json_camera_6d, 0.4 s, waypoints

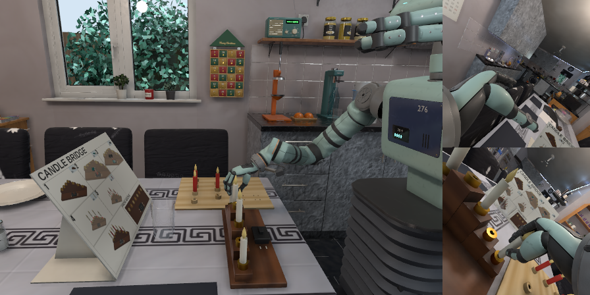R 38 148 890, -35 92 16, -91 -30 -29, 10, tips 12 27 104, 20 49 105, 5 49 105. L 166 -120 303, -87 1 49, 48 -18 86, 81, tips 13 10 103, 18 -89 104, 3 -89 105. Base. Camera 464, 2 -97 -26
{"right": {"position": [0.038, 0.148, 0.890], "rotation": [0.224, 0.247, -0.943, -0.909, -0.295, -0.293], "gripper": 0.010, "thumb": [0.012, 0.027, 0.104], "index": [0.020, 0.049, 0.105], "middle": [0.005, 0.049, 0.105]}, "left": {"position": [0.166, -0.120, 0.303], "rotation": [-0.097, -0.983, -0.153, 0.476, -0.181, 0.861], "gripper": 0.081, "thumb": [0.013, 0.010, 0.103], "index": [0.018, -0.089, 0.104], "middle": [0.003, -0.089, 0.105]}, "base": [0.000, 0.000, 0.000]}

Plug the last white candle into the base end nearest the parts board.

{"right": {"position": [0.038, 0.150, 0.890], "rotation": [0.224, 0.247, -0.943, -0.909, -0.295, -0.293], "gripper": 0.000, "thumb": [0.012, 0.036, 0.102], "index": [0.019, 0.046, 0.104], "middle": [0.005, 0.045, 0.103]}, "left": {"position": [0.166, -0.120, 0.303], "rotation": [-0.097, -0.983, -0.153, 0.476, -0.181, 0.861], "gripper": 0.081, "thumb": [0.013, 0.010, 0.103], "index": [0.018, -0.089, 0.104], "middle": [0.003, -0.089, 0.105]}, "base": [0.000, 0.000, 0.000]}
